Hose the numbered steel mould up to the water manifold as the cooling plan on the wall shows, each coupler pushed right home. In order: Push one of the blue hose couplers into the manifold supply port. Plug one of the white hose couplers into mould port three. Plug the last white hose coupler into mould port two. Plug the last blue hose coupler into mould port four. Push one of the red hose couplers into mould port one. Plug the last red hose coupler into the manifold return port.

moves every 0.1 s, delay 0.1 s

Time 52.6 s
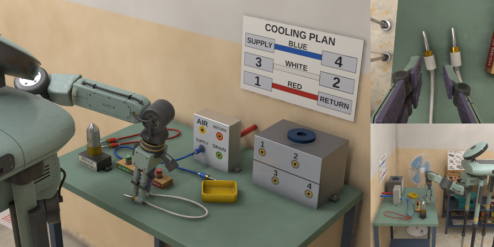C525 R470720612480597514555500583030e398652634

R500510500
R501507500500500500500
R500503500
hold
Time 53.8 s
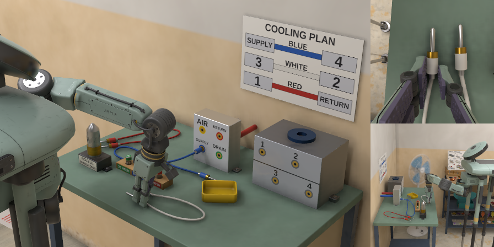C525 R470724612479597514556500583015e399653635

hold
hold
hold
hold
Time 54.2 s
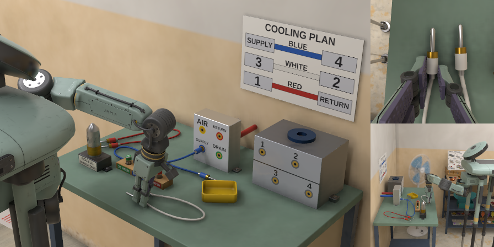C525 R470724612479597514556500583015e399653635

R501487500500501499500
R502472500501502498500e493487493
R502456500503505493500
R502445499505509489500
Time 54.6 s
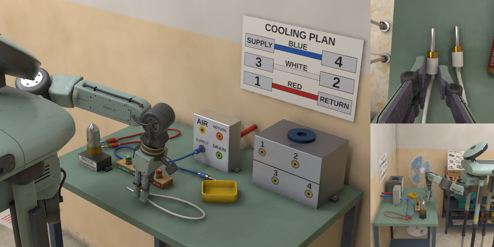C525 R471715612483597515558498582016e395649632

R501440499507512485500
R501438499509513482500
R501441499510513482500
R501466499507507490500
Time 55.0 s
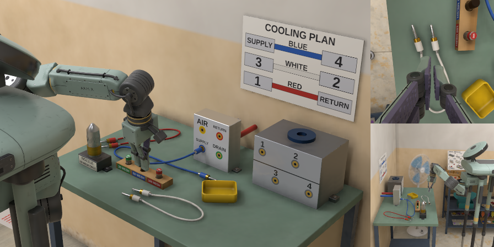C525 R471689611510596528568473569000e382649628

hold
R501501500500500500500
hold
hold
